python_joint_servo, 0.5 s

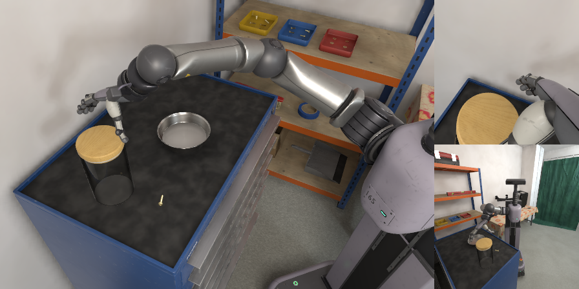R joints 120 45 76 67 75 76 -91, 659 -290 208, 36 25 -90, 53 -85 -3, 81, tips 13 -31 89, 18 110 90, 3 110 91, -11 111 88. Torso joints 770. Camera 623 283 712, -26 -65 -72, -94 33 4
arm.servo_j([2.088, 0.778, 1.319, 1.170, 1.306, 1.323, -1.584])
arm.gripper.move(0.081)
arm.move_thumb(0.013, -0.031, 0.089)
arm.move_index(0.018, 0.110, 0.090)
arm.move_middle(0.003, 0.110, 0.091)
arm.move_ring(-0.011, 0.111, 0.088)
torso.move(0.770)

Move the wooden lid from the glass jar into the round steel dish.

arm.servo_j([2.030, 0.776, 1.292, 1.197, 1.278, 1.257, -1.521])
